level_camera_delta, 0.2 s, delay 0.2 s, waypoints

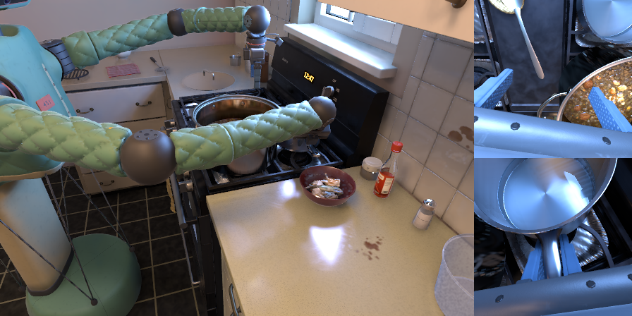R 235 558 917, -2 83 56, 100 -1 4, 20. L 67 403 1117, 0 100 0, 6 0 -100, 110. Camera 635, 0 56 83, 100 0 0

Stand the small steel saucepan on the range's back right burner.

R498508504503499501535 L500499501500500500500
